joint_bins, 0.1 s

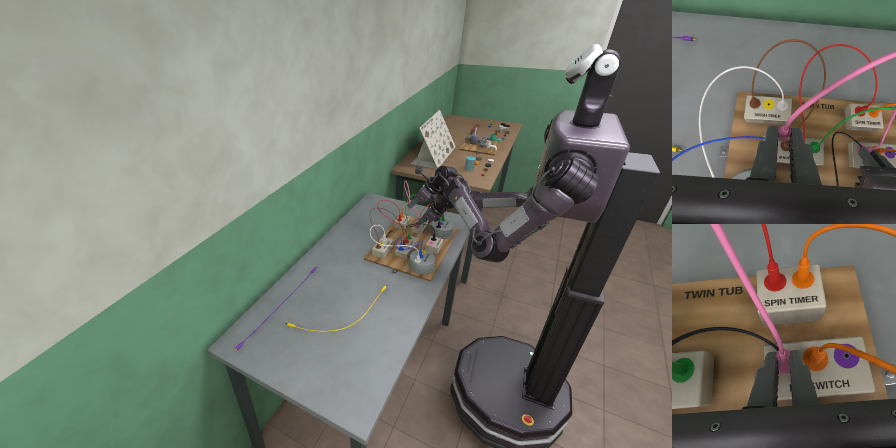R joints 0 2 -2 81 4 -42 4, 571 -242 67, 62 -5 -78, -9 -100 0, 11. L joints 29 5 -53 93 14 -82 35, 570 -48 279, 61 -5 -79, -8 -100 -1, 11. Torso joints 909. Base. Camera 232 1292 1095, 39 -74 -56, -90 -44 -4

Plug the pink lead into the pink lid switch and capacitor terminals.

129 128 128 124 128 131 128 0 128 128 128 127 128 128 128 0 128 128 128 128
